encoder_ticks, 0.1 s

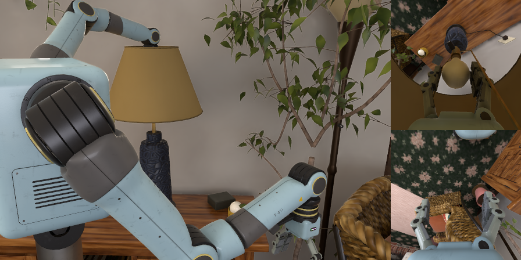R joints 29 0 84 0 -114 0, 514 -241 270, -1 0 -100, 0 100 0, 104. L joints -32 133 66 140 -73 7, 472 609 583, 4 2 -100, -42 91 0, 63. Torso joints 703. Camera -44 -745 812, 46 85 -27, 88 -47 1
2380,2047,3007,2044,749,2047,104,1684,3564,2801,3642,1217,2133,63,703

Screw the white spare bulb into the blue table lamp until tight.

2380,2047,3007,2044,749,2047,104,1684,3564,2801,3642,1217,2133,52,703
